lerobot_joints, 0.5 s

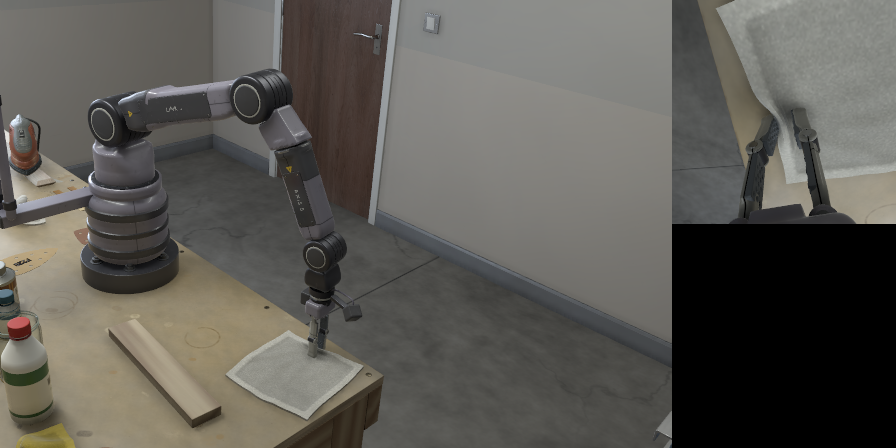R joints -12 66 89 -1 25 3, 475 102 19, 0 -1 -100, 18 -98 1, 16. Camera 1174 -655 782, -60 67 -44, 72 69 8
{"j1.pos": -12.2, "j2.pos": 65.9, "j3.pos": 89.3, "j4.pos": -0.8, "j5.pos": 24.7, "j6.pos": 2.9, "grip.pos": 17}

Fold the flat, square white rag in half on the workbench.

{"j1.pos": -10.5, "j2.pos": 63.6, "j3.pos": 90.9, "j4.pos": 3.1, "j5.pos": 25.2, "j6.pos": -2.7, "grip.pos": 5}
